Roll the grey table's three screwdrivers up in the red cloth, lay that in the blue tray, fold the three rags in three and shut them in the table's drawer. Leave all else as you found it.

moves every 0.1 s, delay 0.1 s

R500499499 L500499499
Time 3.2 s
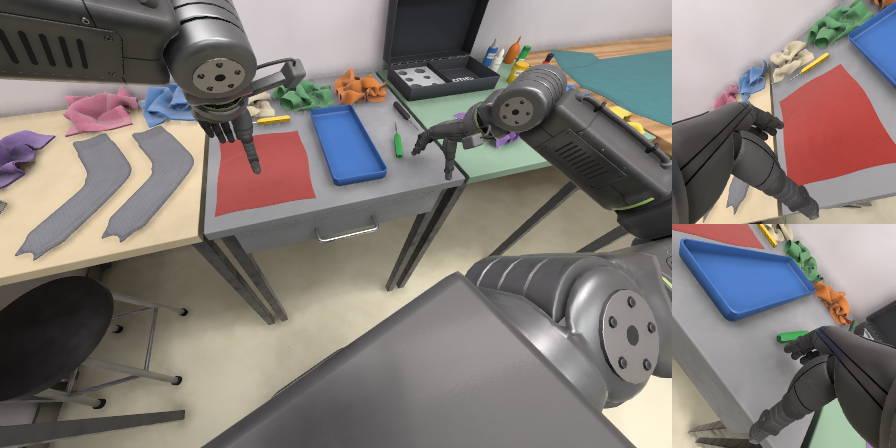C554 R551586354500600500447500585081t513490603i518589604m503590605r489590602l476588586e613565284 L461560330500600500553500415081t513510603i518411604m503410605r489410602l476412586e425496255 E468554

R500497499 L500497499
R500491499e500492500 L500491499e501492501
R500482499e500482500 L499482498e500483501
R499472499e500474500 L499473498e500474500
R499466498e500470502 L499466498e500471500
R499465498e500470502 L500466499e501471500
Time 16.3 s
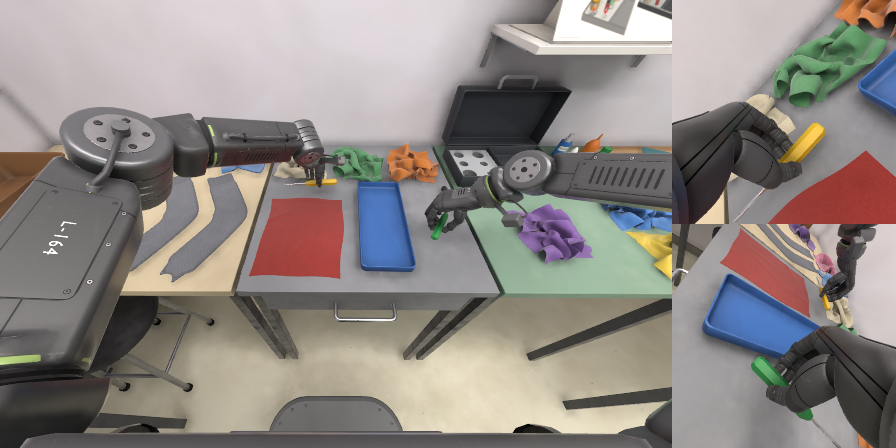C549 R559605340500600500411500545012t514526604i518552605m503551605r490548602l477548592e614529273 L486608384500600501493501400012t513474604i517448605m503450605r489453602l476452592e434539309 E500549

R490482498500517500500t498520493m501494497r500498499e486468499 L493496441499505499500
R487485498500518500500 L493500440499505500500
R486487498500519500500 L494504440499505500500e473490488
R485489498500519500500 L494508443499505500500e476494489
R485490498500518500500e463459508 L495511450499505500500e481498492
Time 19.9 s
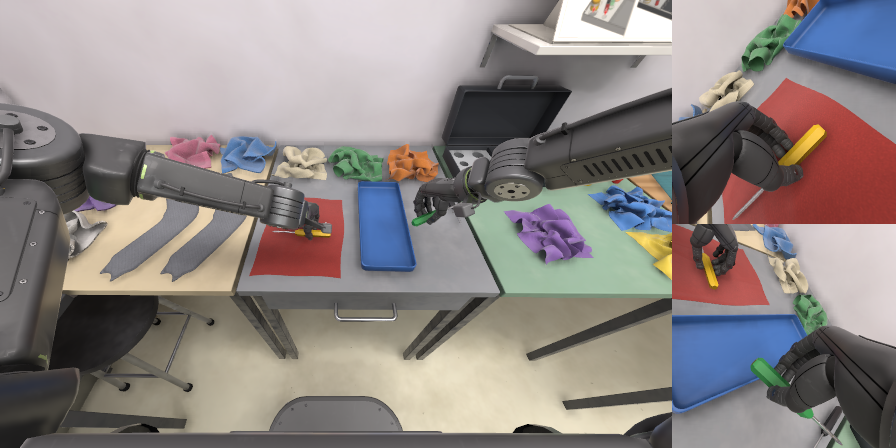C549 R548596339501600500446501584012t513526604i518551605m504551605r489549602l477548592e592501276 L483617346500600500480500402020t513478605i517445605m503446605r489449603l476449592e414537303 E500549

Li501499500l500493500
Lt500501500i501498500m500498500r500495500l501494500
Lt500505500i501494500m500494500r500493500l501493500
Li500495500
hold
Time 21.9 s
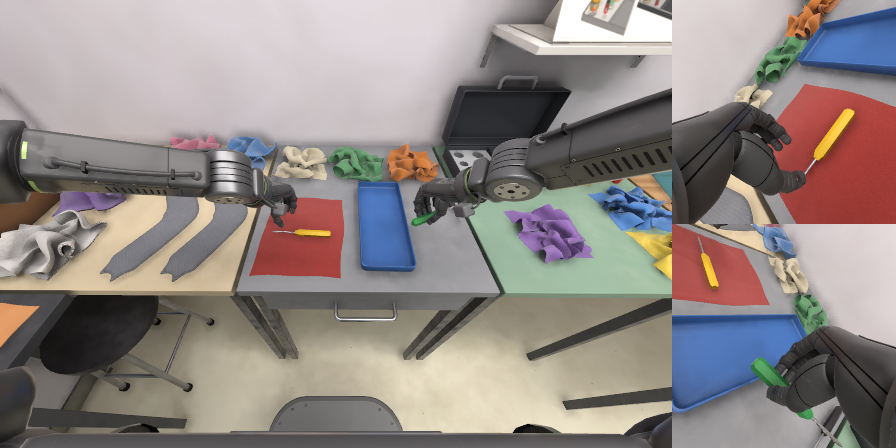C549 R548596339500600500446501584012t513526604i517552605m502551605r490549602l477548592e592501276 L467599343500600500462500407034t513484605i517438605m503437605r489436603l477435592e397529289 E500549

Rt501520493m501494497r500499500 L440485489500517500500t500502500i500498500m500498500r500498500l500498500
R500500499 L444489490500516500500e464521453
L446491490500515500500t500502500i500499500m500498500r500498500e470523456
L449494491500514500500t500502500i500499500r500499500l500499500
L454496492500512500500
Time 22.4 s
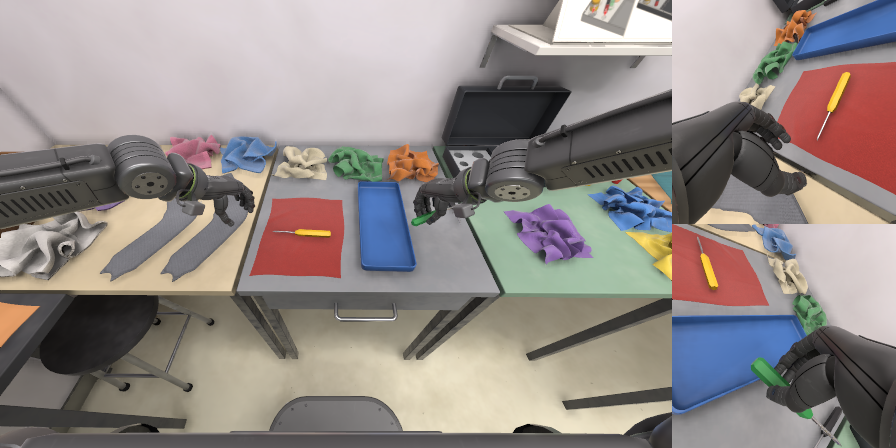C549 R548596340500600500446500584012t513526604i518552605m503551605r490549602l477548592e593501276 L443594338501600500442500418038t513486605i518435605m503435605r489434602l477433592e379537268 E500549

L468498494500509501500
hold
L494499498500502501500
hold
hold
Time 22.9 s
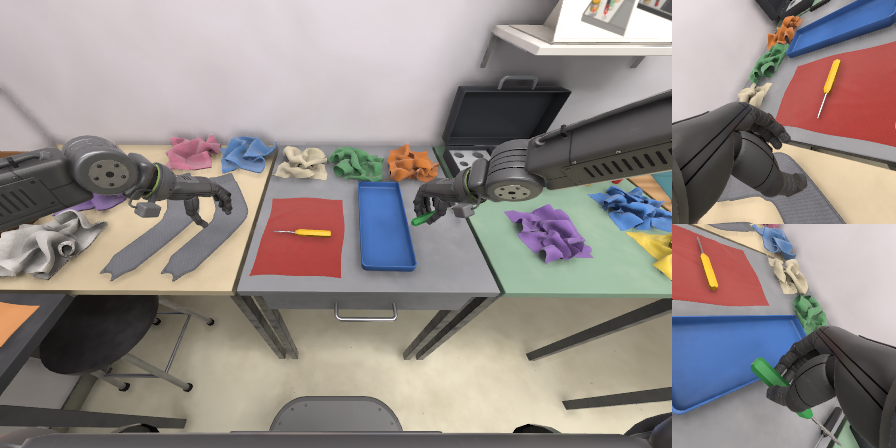C549 R548596340500600500446500584012t513526604i518552605m503551605r490549602l477548592e593501276 L433593337500600500435500424040t513487605i518435605m503434605r489434602l477432592e374542259 E500549

hold
hold
hold
L502499500
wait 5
R502499499500501500500
R506497499500502500500
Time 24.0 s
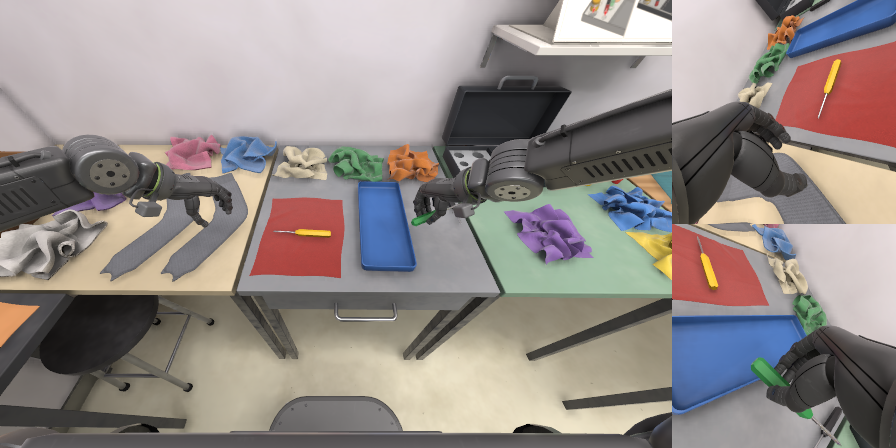C549 R548596340500600500446500584012t513526604i518552605m503551605r490549602l477548592e593501276 L433593337500600500435500424040t513487605i518435605m503434605r489434602l477432592e375542260 E500549

R510495499500503500500
R516492499500505500500e504496491
R526489499500508500500e508495485
R539483498500513500500e512493476
R550479495500518500500e516493468
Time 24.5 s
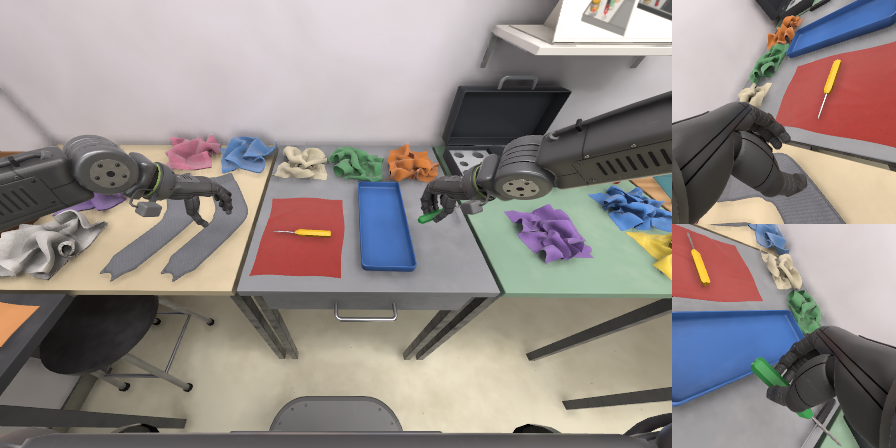C549 R553594340500600500451500587012t513526604i518552605m503551605r490549602l477548592e594500273 L433593337500600500435500424040t513487605i518435605m503434605r489434602l477432592e375542260 E500549

R559476490500522500500e518492460
R565477483500525500500e520494454
R567481476500528500500e526502449
R561488472500529500500e536517447
R549495474500527499500e544536452
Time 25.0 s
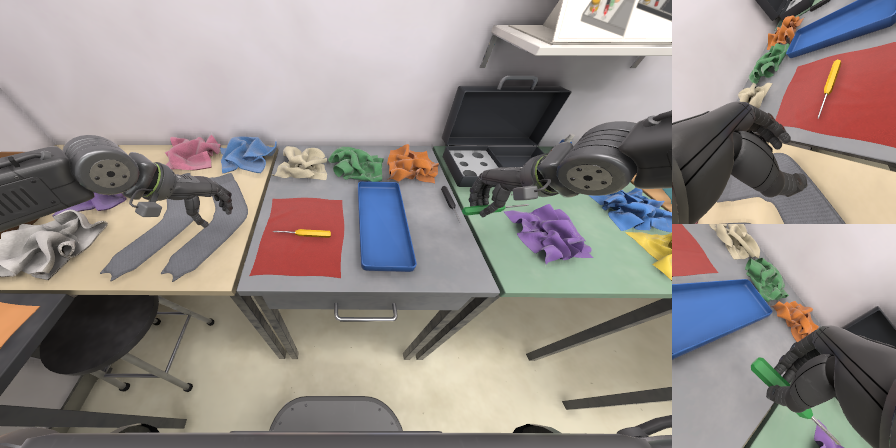C549 R576585336500600500479500598012t513526604i518552605m503551605r490549602l477548592e602497256 L433593337500600500435500424040t513487605i518435605m503434605r489434602l477432592e374542260 E500549

R536500481500522499500e548553462
R524504489500517499500e547567474 L500500499
R514506495500512499500e543578485
R505507498500508499500e537588494
R501506499500505499500e528594501
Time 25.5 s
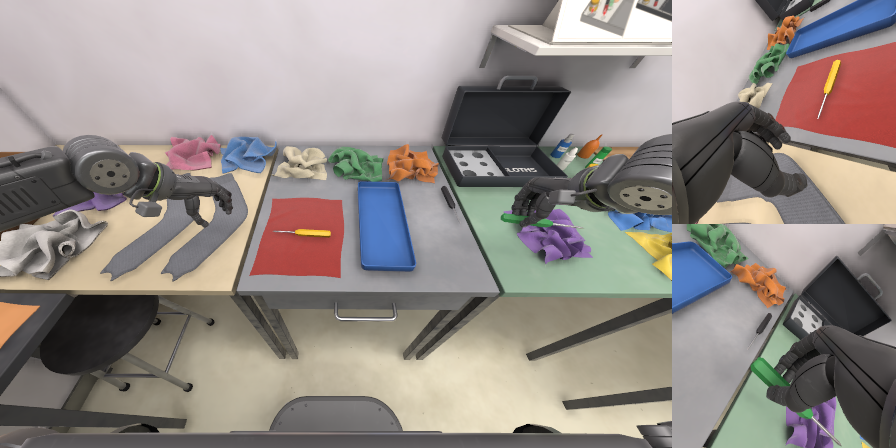C549 R590585329499600500508500600012t513526604i518552605m503551605r490549602l477548592e620518241 L433593337500600500435500424040t513487605i518435605m503434605r489434602l477432592e374542260 E500549

R498504500e519597506
R497503500500502500500e509583510
R495504500e502557512
R491505501e499532513
R486506503e498519515
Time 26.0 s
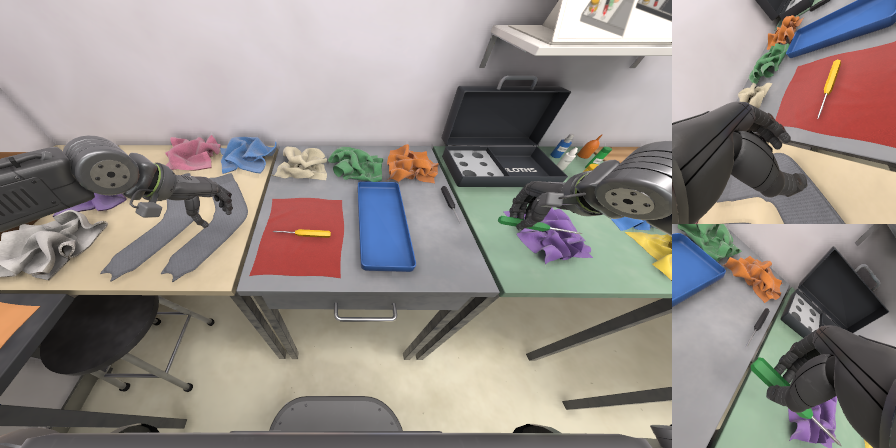C549 R590587329499600500513500599012t513526604i518552605m503551605r490549602l477548592e628552242 L433593337500600500435500424040t513487605i518435605m503434605r489434602l477432592e374542260 E500549

R480506506500499499500e497516520
R472506509500497500500e494514528
R464505512500494500500e492512534
R456502514500491500500e490508539
R449499515501488500500e487503543
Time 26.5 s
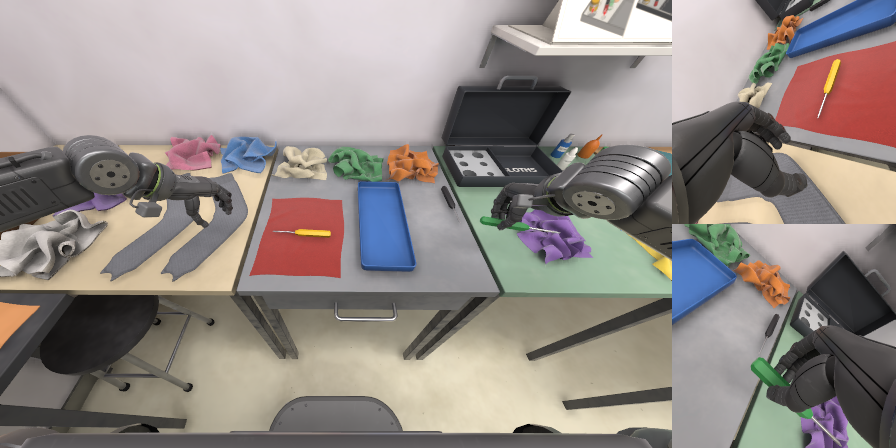C549 R581590332500600499510501599012t513526604i518552605m503551605r490549602l477548592e626558251 L433593337500600500435500424040t513487605i518435605m503434605r489434602l477432592e374542260 E500549

R443495515501486500500e485496546
R439492513501484500500e482489547
R438488511500482500500e482480545
R438486508500480500500e480474543 L500499499
R441484505500480500500e478468538 Le500501501
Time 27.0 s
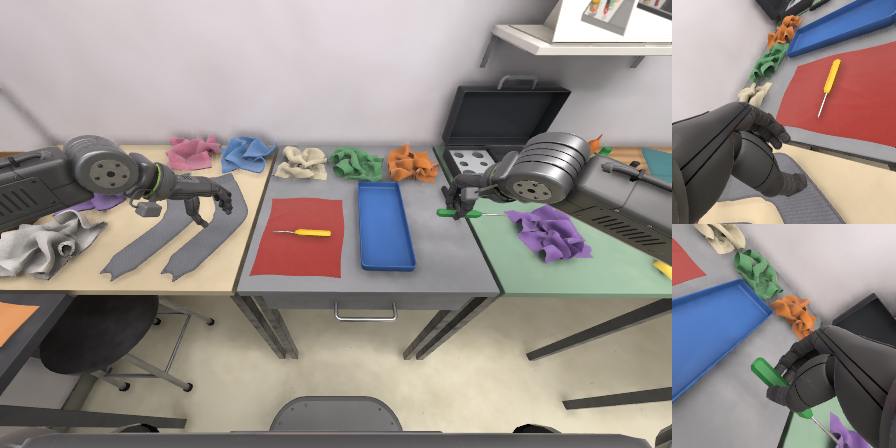C549 R559589338500600500491500600012t513526604i518552605m503551605r490549602l477548592e620557268 L433593337500600500435500424040t513487605i518435605m503434605r489434602l477432592e374542260 E500549

R445483502500480500500e478465533
R451482500500482501500e478462527
R458483499500484501500e481463520
R466483499500486501500e483463514
R474485498501488500500e486468509
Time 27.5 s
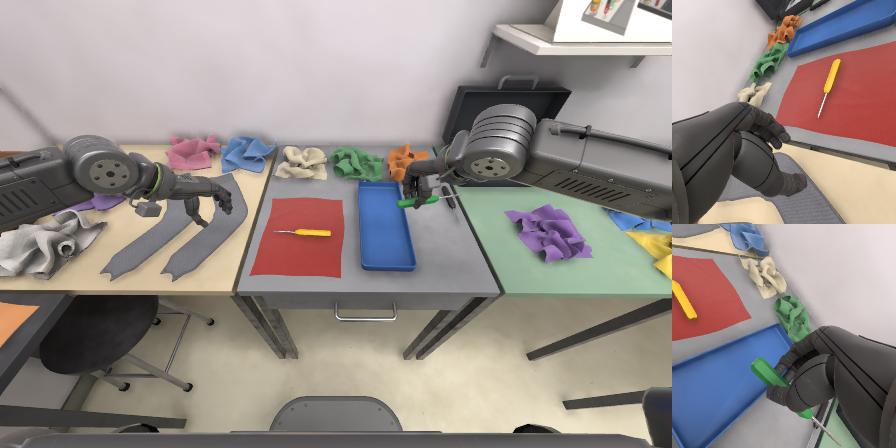C549 R537582339500600499465501594012t513526604i518552605m503551605r490549602l477548592e612543281 L433593337500600500435500424040t513487605i518435605m503434605r489434602l477432592e374542260 E500549

R482486498501490500500e490472504
R488488499500493500500e492477502
R493489500500495501500i500490497m501493497r499498499e494482500
R496492500e496487499
R498494499
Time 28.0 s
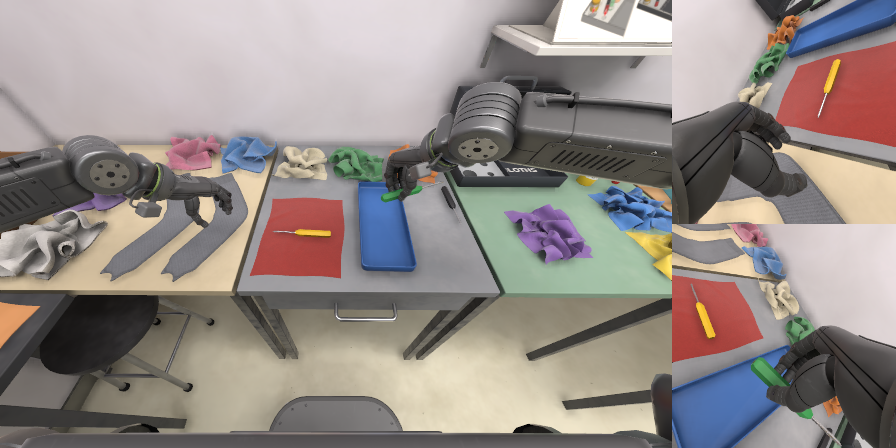C549 R529577339500600500453500588012t513526604i518552605m503551605r490549602l477548592e607531284 L433593337500600500435500424040t513487605i518435605m503434605r489434602l477432592e374542260 E500549

R500497499500499500500
hold
hold
hold
hold
hold
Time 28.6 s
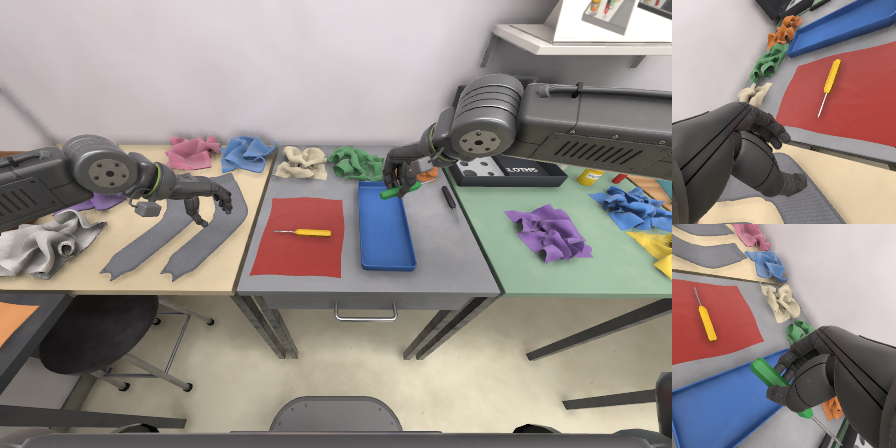C549 R528576339500600500451500587012t513526604i518552605m504551605r489549602l477548592e607529283 L433593337500600500435500424040t513487605i518435605m503434605r489434602l477432592e374542260 E500549

R501499499
R502499499
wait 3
R498500499500501500500
R486505499500503500500
R471511499500506500500
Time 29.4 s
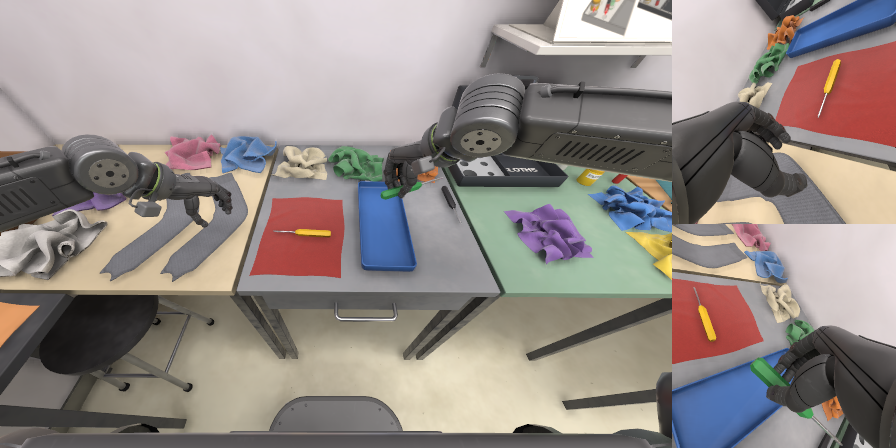C549 R529576339500600500451500587012t513526604i518552605m504551605r489549602l477548592e607529283 L433593337500600500435500424040t513487605i518435605m503434605r489434602l477432592e374542260 E500549

R458517499500508500500
R452521500500510500500e459495534
R449523500501511500500e452496535
R448524499501511500500e448498534
R447525498501512500500
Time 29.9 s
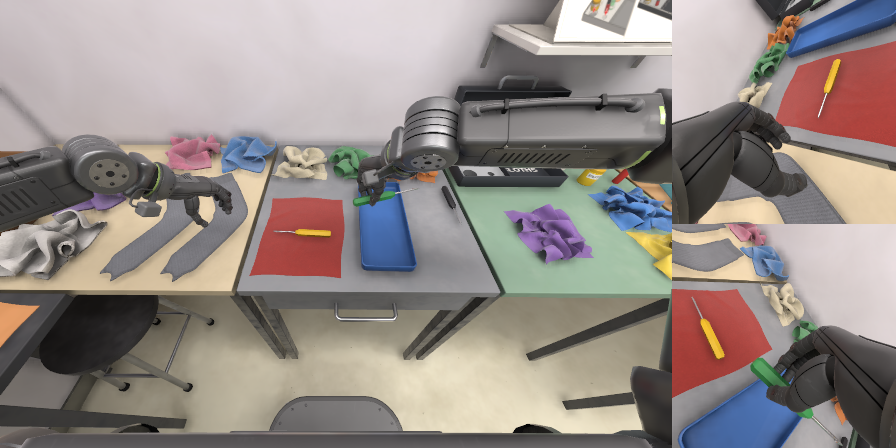C549 R514582340500600499461501592012t513526604i518552605m504551605r489549602l477548592e594528294 L433593337500600500435500424040t513487605i518435605m503434605r489434602l477432592e375542259 E500549

R446525499500512501500
R444527499500511501500
R441529499501511501500e434515524
R440530498501510500500e431516519
R441531498501510500500t500520492m500493496r501499500e430518514
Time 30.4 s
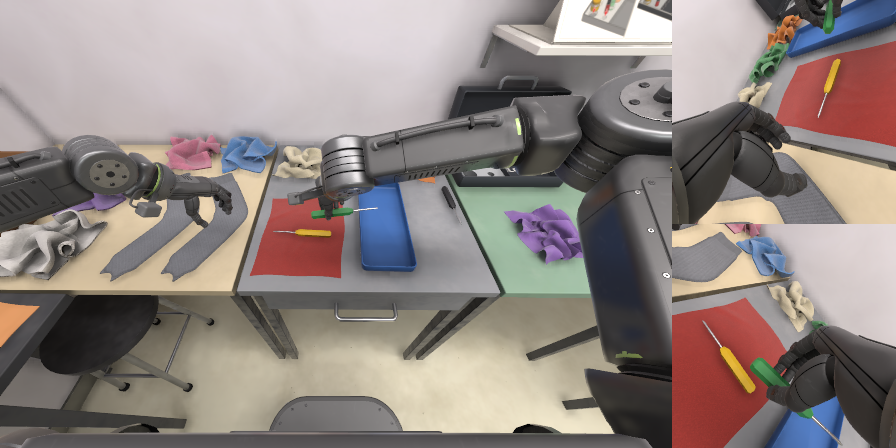C549 R491593340500600499477501597012t513526604i518552605m504551605r489549602l477548592e570531306 L433593337500600500435500424040t513487605i518435605m503434605r489434602l477432592e375542259 E500549

R447530498500510501500e435517508
R456528499501510501500e443518504
R469526499501508501500e459516501
R481523499e474523502
R490521499e488526502
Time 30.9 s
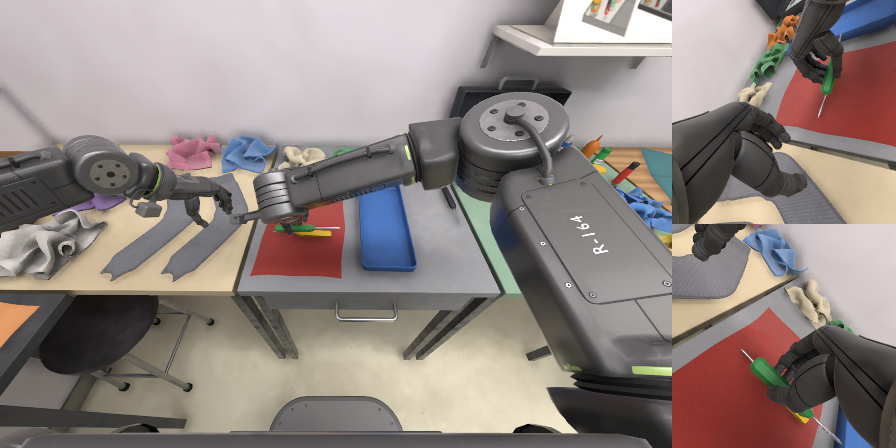C549 R471606339500600500490500600012t513526604i518552605m503551604r490550602l477548592e545537310 L434593337500600500435500424040t513487605i518435605m503434605r489434602l477432592e375542259 E500549

R495519500500501500500e495531503 Le500498500
R497517500e499528502
R498515500e499526502
R499514499e499522501
R500512499e501517500
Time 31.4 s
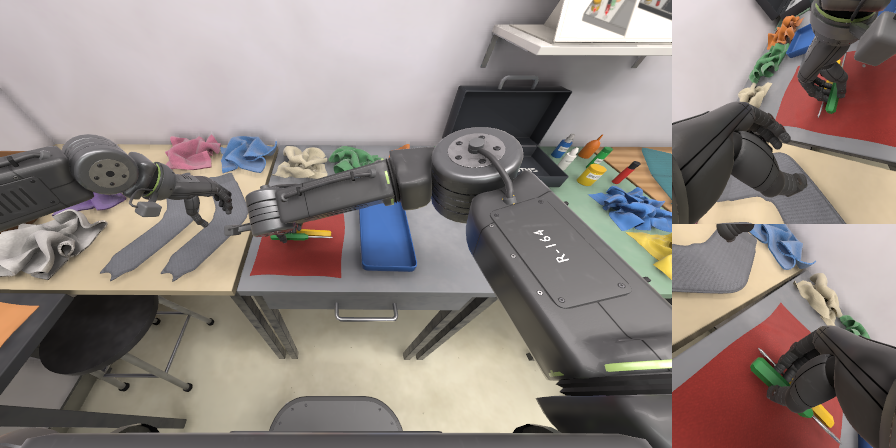C549 R467614339500600500492500600012t513526604i518552605m503551604r490550602l477548592e542548311 L434593337500600500435500424040t513487605i518435605m503434605r489434602l477432592e375542259 E500549

Re500513500
hold
hold
R500500499
hold
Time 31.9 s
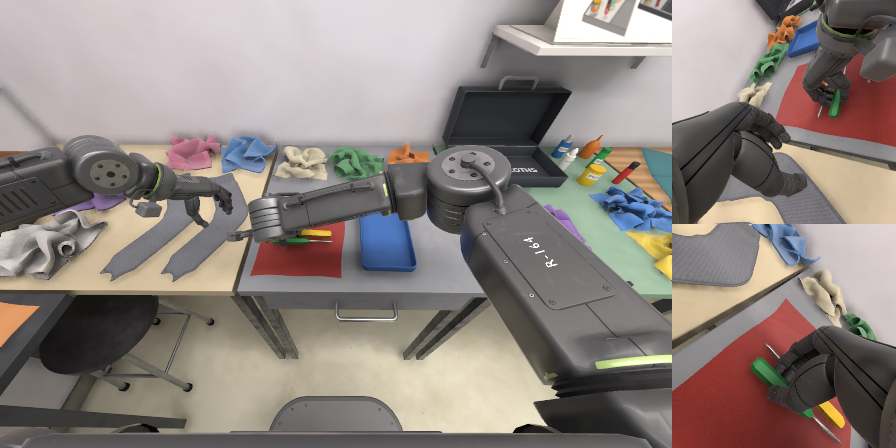C549 R467617340500600500492500600012t513526604i518552605m503551604r490550602l477548592e542553311 L434593337500600500435500424040t513487605i518435605m503434605r489434602l477432592e375541260 E500549

hold
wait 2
R501500499t500510497i500495498m500496498r500499500
Rt501500500i500499500m500499500r500499500
Rt500499500i500501500m500501500r500501500l500501500
R501499498t500499500i500502500m500502500r500502500l500502500
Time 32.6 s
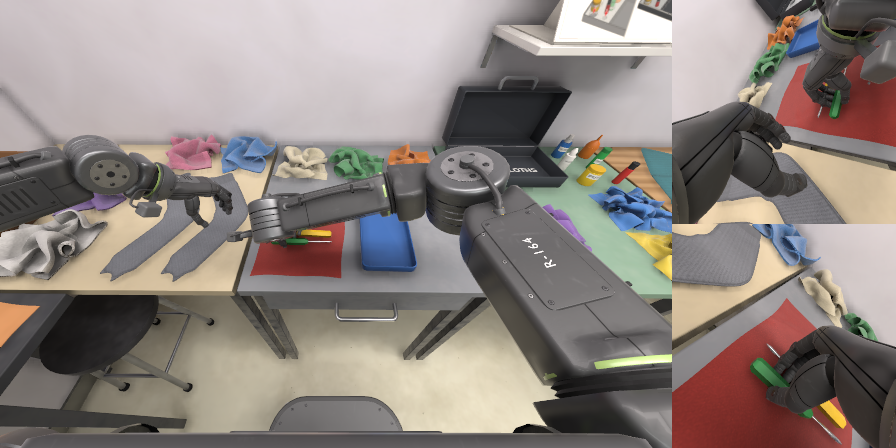C549 R467617340500600500492500600015t513525605i518552605m503551605r490550602l477548592e542553311 L434593337500600500435500424040t513487605i518435605m503434605r489434602l477432592e375541260 E500549

Rt499499500i500503500m500503500r500504500l500503500
Rl500503500
hold
Rr500503500l500506500
Rt500496500i500504500m500504500r500506500l500509500
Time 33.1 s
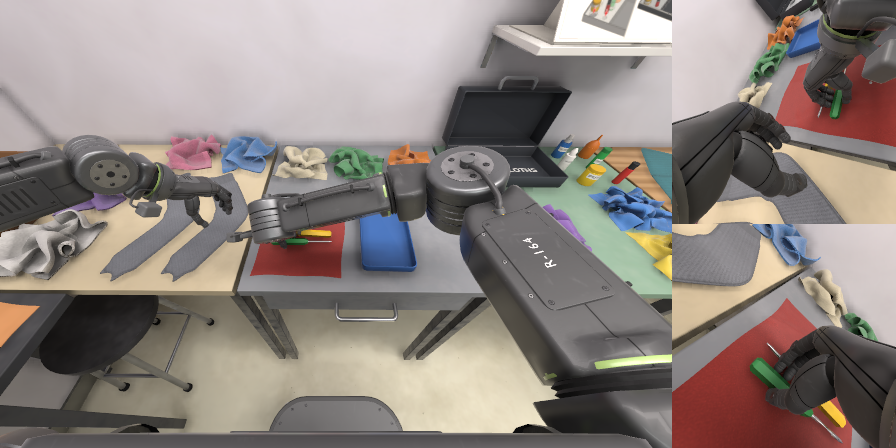C549 R467617339500600500492500600019t513523605i518555606m503554605r490553602l476552592e542553311 L434593337500600500435500424040t513487605i518435605m503434605r489434602l477432592e375541260 E500549

Ri499504500l500509500
R501500498m500504501
hold
Rm500501500
R501499499
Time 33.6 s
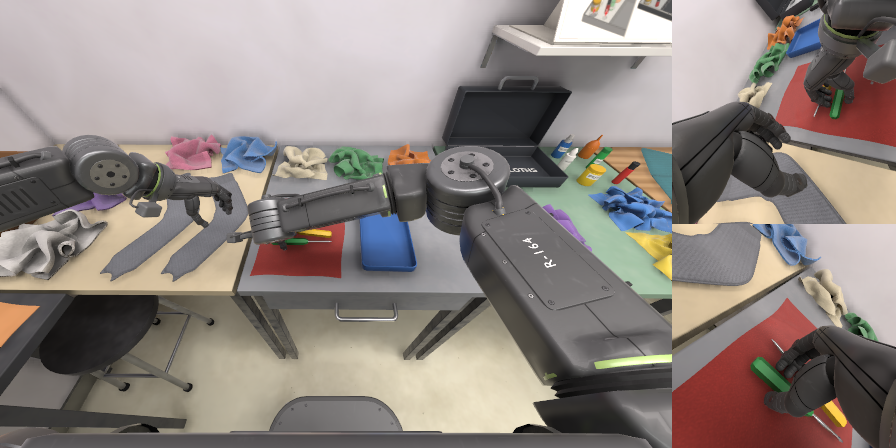C549 R467617339500600500492500600027t512520605i517559606m503559606r490559602l476561592e542553311 L434593337500600500435500424040t513487605i518435605m503434605r489434602l477432592e375541260 E500549

hold
hold
R501494499
R501488498
R501484498e501488500
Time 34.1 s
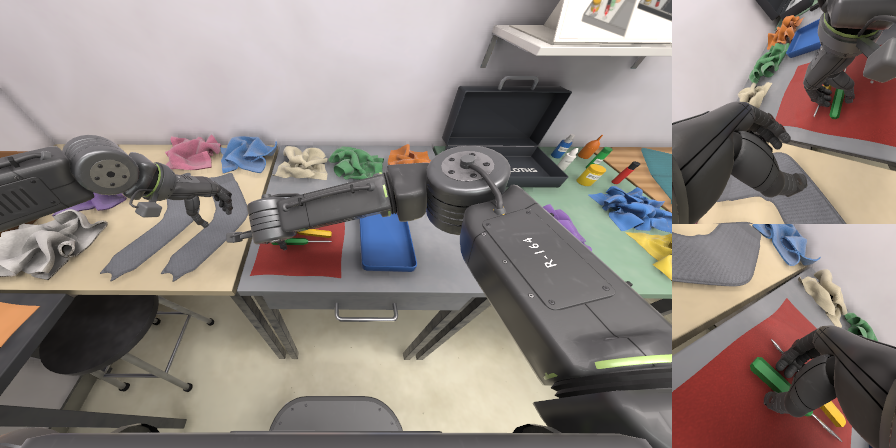C549 R467617339500600500492500600027t512520605i517559606m503559605r490559602l476561592e542553311 L434593337500600500435500424040t513487605i518435605m503434605r489434602l477432592e375541260 E500549

R502482498e499484500
R502481498e500479499 Le500501501
R503481499t500499500i500501500m500502500r500502500l500501500e501479499
R508479500500496500500e508473498
R515477502500492500500t500498500i500502500m500502500r500502500l500502500e517470498
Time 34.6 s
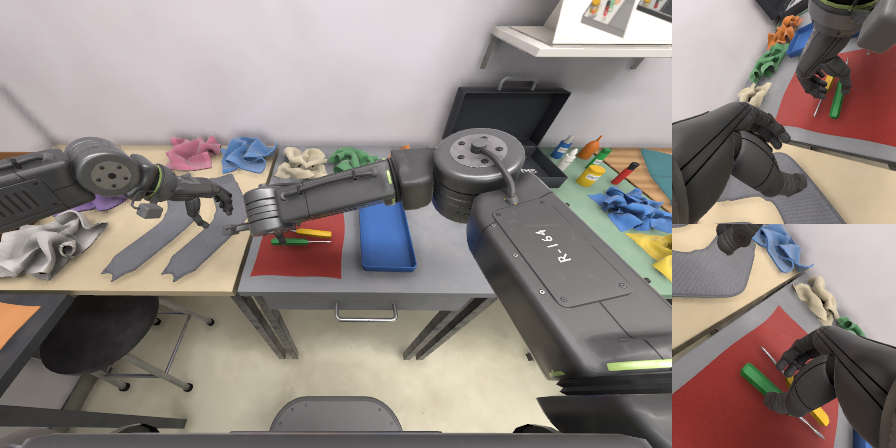C549 R467610339500600500492500600028t512519605i517560606m503560605r490560602l476562592e543547311 L434594337500600500435500424040t513487605i518435605m503434605r489434602l477432592e375542260 E500549

R529476506500488500500t500498500i500502500m500502500r500502500e534472498
R541475509500487500500t500498500l501502500e547477497
R554475513500486501500t500497500i500502500m500503500r500503500l501503500e563480493
R563476515500485500500m500502500
R569479517500485500500t500496500i500503500m500503500r500503500l500503500
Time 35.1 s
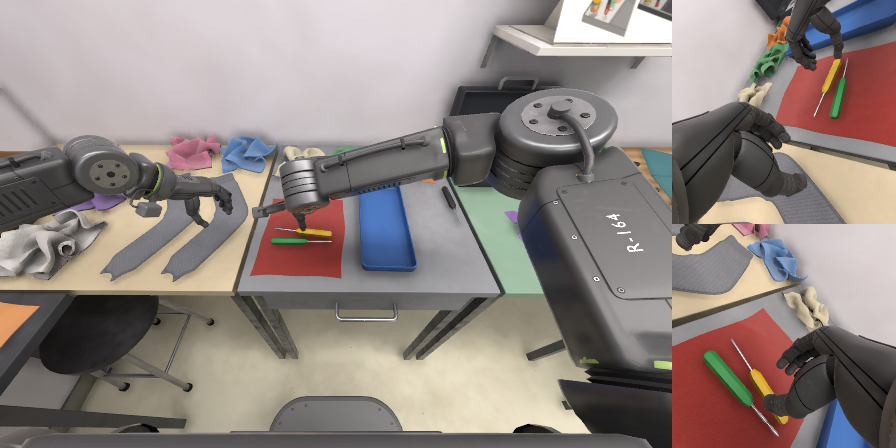C549 R481600342500600500476500597034t512516605i517562606m503563605r490563602l477565592e557536310 L434593337500600500435500424040t513487605i518435605m503434605r489434602l477432592e375542260 E500549

R570483518500485500500t500498500m500501500
R568488519500484499500t500498500i500502500m500502500l500502500e565498476
R566494519501482499500l500501500e557502475
R565497520501481498500e551504474
R565499521502480498500e546508474
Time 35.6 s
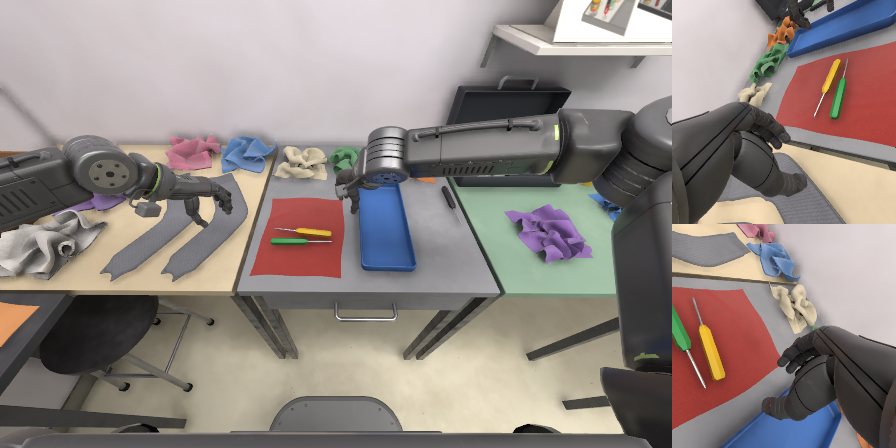C549 R508595350501600501454500589039t512514605i517565606m503566605r490566602l477568592e585533302 L433593337500600500435500424040t513487605i518435605m503434605r489434602l477432592e374542259 E500549

R567500522502480498500e541510474
R568501523503479498500
R568502524503479498500
R566502524503479498500
R564502524502480497500
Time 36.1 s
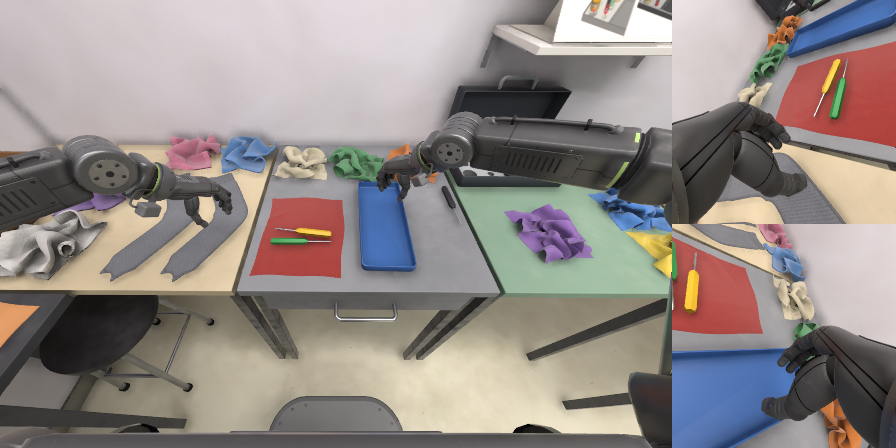C549 R535595360502600504431499572039t512513605i517565606m503566605r490566602l477568592e602538291 L433593337500600500435500424040t513487605i518435605m503434605r489434602l477432592e374542259 E500549

R561502523502480497500
R557502521503480498500
R553503519503480498500
R547503517503480498500e495513506
R542504516502481498500t500499500i500501500r500501500l500501500e489510512
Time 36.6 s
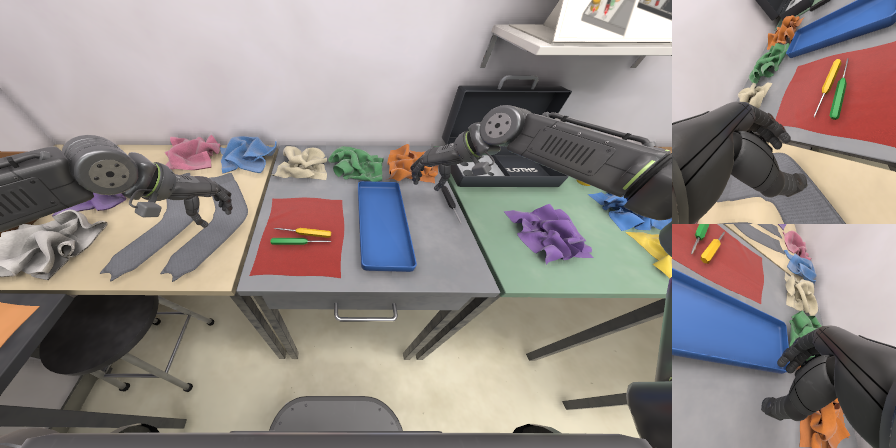C549 R558596369503600507414499551039t512513605i517565606m503566605r490566602l477568592e607546288 L433593337500600500435500424040t513487605i518435605m503434605r489434602l477432592e374542259 E500549

R536506514502484498500
R532509513502487498500m500501500r500502500
R529514511502489499500i500501500
R527517510502490499500t501499500i500501500l500501500
R524521508502491499500m500501500
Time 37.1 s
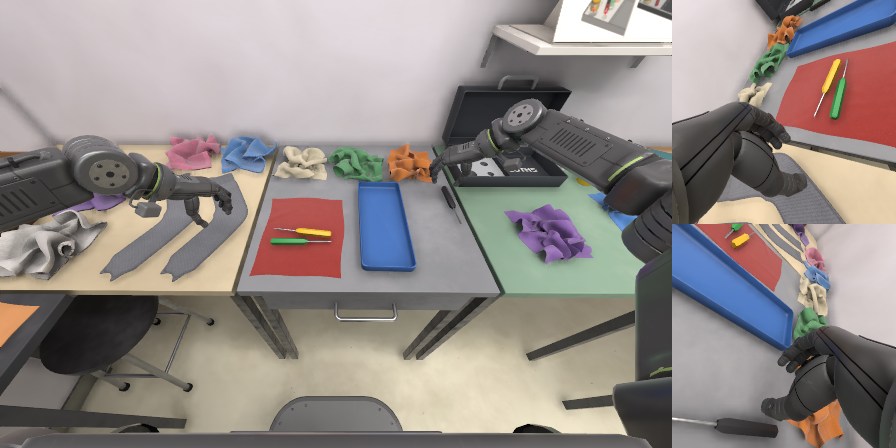C549 R573600375503599510405500532041t512513605i518566606m503567605r490567602l477568592e603551292 L433593337500600500435500424040t513487605i518435605m503434605r489434602l477432592e374542259 E500549

R521522508502491499500t500498500i500501500l500501500
R518523507502492499500
R515521506502492499500t500499500
R510516503
hold
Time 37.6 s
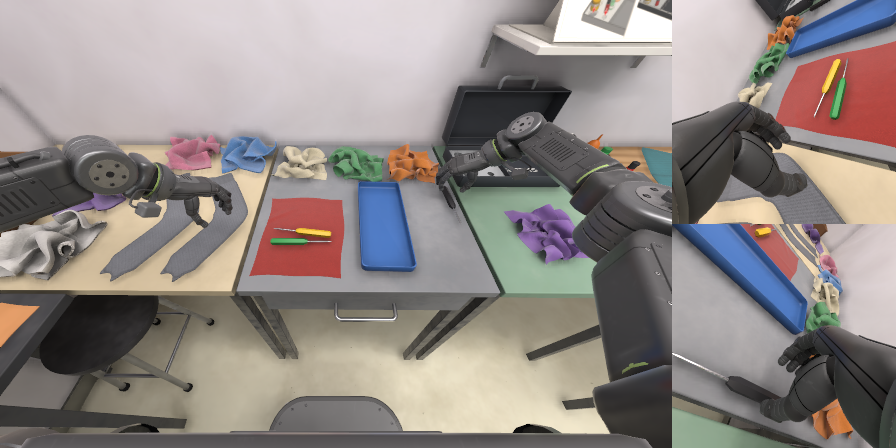C549 R581609379502599513402500520044t513511605i518567606m503567605r490567602l477569592e595557298 L433593337500600500435500424040t513487605i518435605m503434605r489434602l477432592e374542259 E500549

hold
hold
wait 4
R499499498
hold
hold
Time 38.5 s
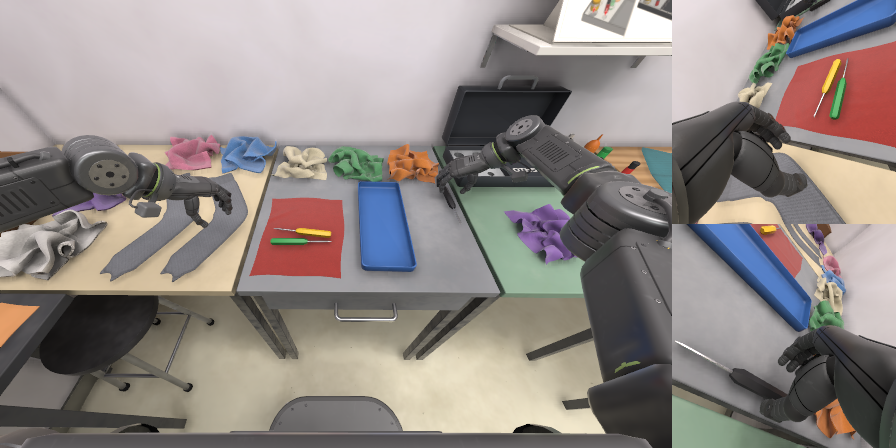C549 R581610379503599514402500519044t513511605i518567606m503567605r490567602l477569592e592558299 L433593337500600500435500424040t513487605i518435605m503434605r489434602l477432592e374542259 E500549

hold
R500504499t500501500
R500509499i500499500r500499500l500499500
R501513500m500499500
R501514500t500502500m500498500l500498500
R501514500t500506500i500497500m500499500l500499500
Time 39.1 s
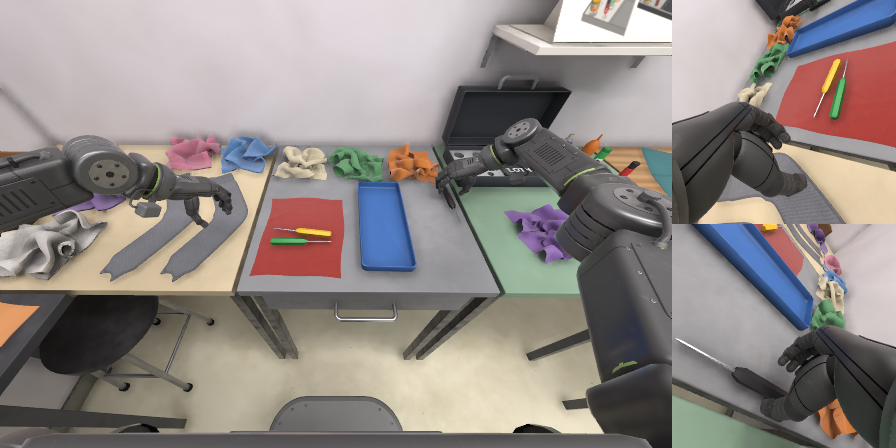C549 R581613379503599514402500519043t513512605i518567606m503567605r490567602l477569592e591559300 L433593337500600500435500424040t513487605i518435605m503434605r489434602l477432592e374542259 E500549

R500513500t500501500i500499500m500499500
R501509500
R500505499
hold
hold
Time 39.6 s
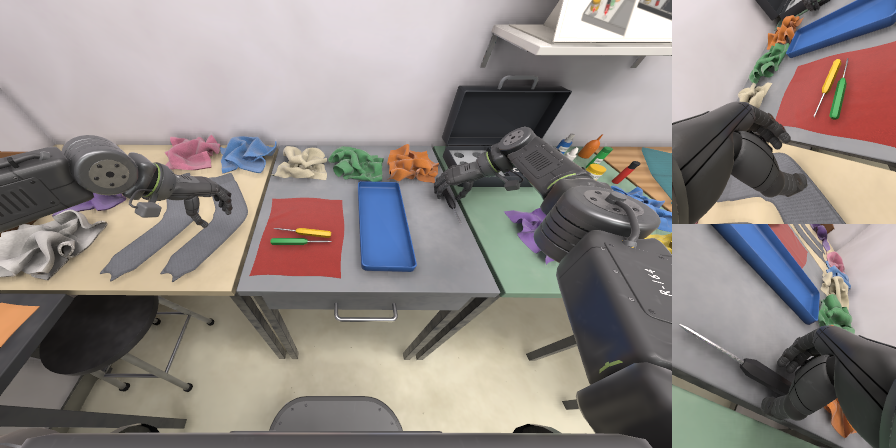C549 R582618380502599514402500519039t513514605i518565606m503566605r490567602l477568592e586562302 L433593337500600500435500424040t513487605i518435605m503434605r489434602l477432592e374542259 E500549

hold
Rt500503500i500497500m500497500r500497500l500497500
Rt500505500i500494500m500495500r500495500l500495500
Rr500495500l500495500
Rt500505500i500494500m500495500r500494500l500495500
Rt500504500i500494500m500495500r500494500l500495500
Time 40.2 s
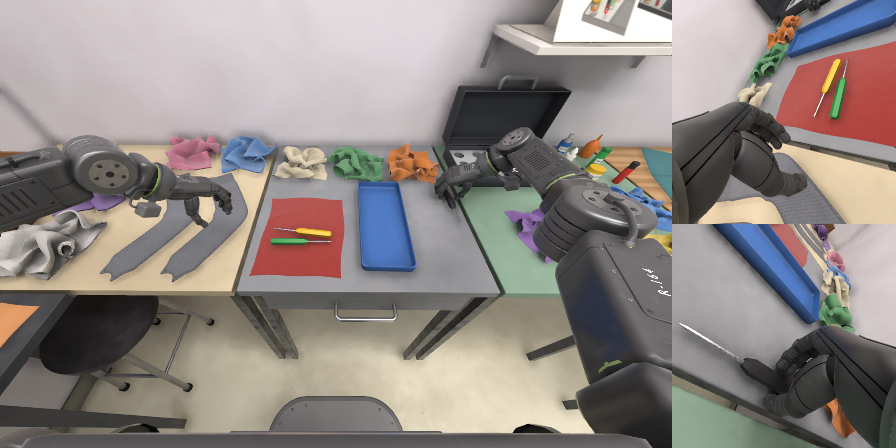C549 R582618380503599514402500519031t513517605i518560606m503561605r490562602l477563592e586562302 L433593337500600500435500424040t513487605i518435605m503434605r489434602l477432592e374542259 E500549

Rt500504500i500494500m500495500r500494500l500495500
Rt500505500i500494500m500495500r500494500l500495500
Rt500505500i500494500m500495500r500494500l500495500
Rt500505500i500494500m500495500r500494500l500495500
Rt500503500i500494500m500495500r500494500l500495500
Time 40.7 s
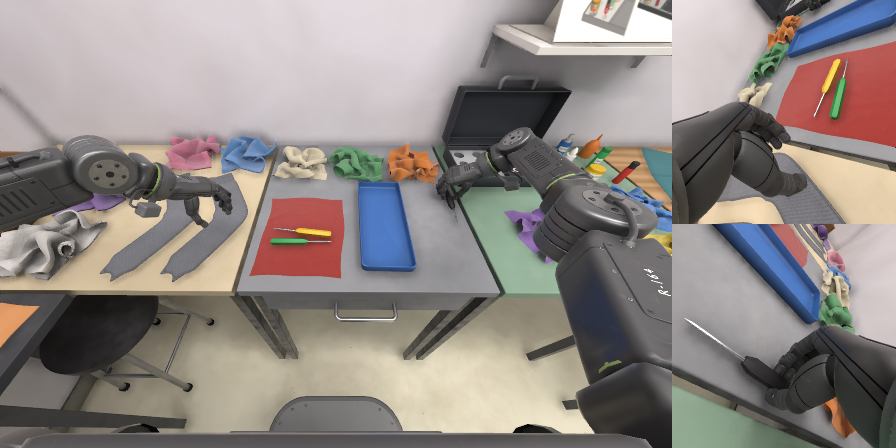C549 R582618380503599514402500519017t513523605i518551606m503554605r490553603l477555592e586562302 L433593337500600500435500424040t513487605i518435605m503434605r489434602l477432592e374542259 E500549

Rt500500499i500499499m500495500r500499499l500495500
Rt500504499i500497499m500500499r500498499l500493500
Rt500513497i500494498m500499499r500498499
Rt501521494i499490497m500498499
Rt502524491i499487495m500495498r500497499
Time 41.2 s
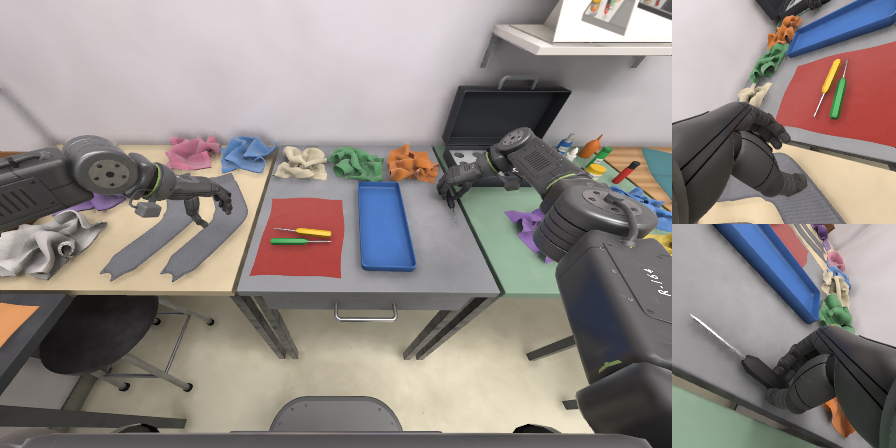C549 R582618380503599514402500519014t513524605i518550606m503552605r490550602l476547592e586562302 L433593337500600500435500424040t513487605i518435605m503434605r489434602l477432592e374542259 E500549

Rt502522492i499486495
Ri500485494m501494497r500496499l500499500
Rt501521493i499484494
Ri499484494
hold
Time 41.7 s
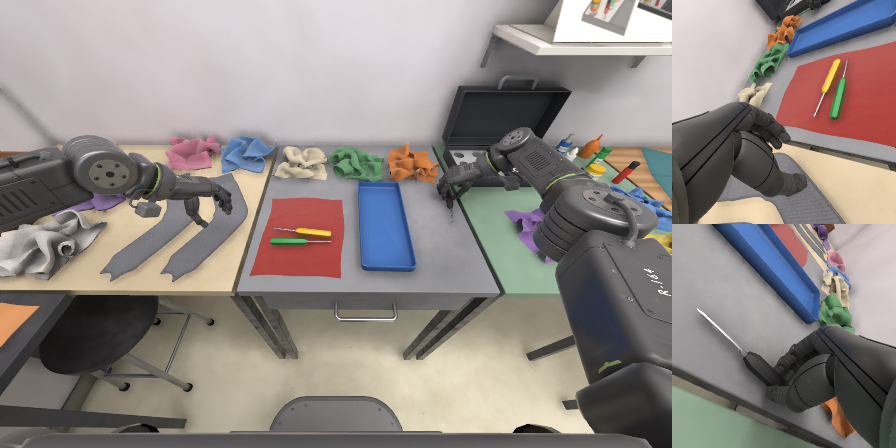C549 R582618380503599514402500519013t514525605i518550606m504551605r489549602l476546592e586562302 L433593337500600500435500424040t513487605i518435605m503434605r489434602l477432592e374542259 E500549

hold
R500495498
R500490497
R499485497
R499482496
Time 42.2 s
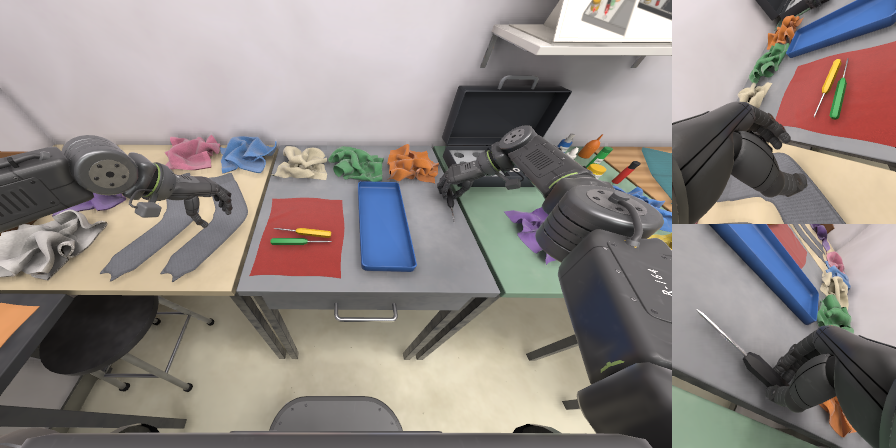C549 R582616380503599514402500519013t514525605i518550606m504551605r489549602l476545592e587562302 L433593337500600500435500424040t513487605i518435605m503434605r489434602l477432592e374542259 E500549

R499481496
R497480495500502500500
R491478492500506500500e526484485
R482476486500511500500t500522492m500496499r501496498
R469473478500515501500
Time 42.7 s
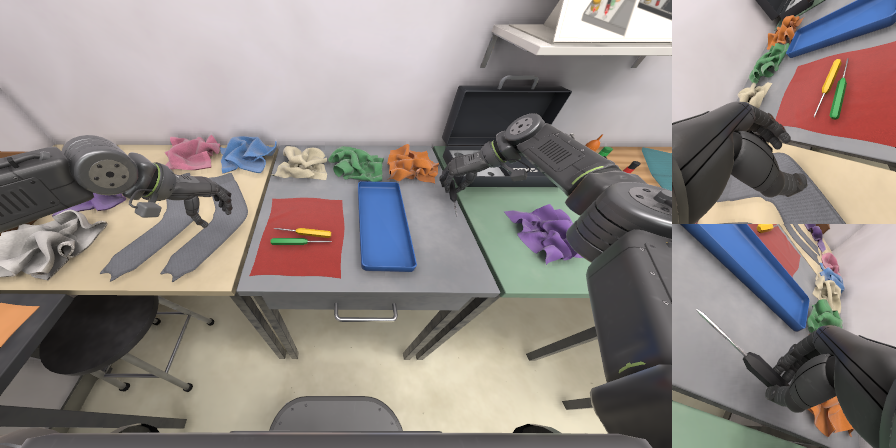C549 R580608379504599514403501522013t514525605i518550606m504551605r489549602l476545592e594558298 L433593337500600500435500424040t513487605i518435605m503434605r489434602l477432592e374542259 E500549

R458473470500517501500
R448476465500518501500m500495498r500498499
R442480464500519501500e521477477
R440487464500520501500e512476485
R440493464500521501500
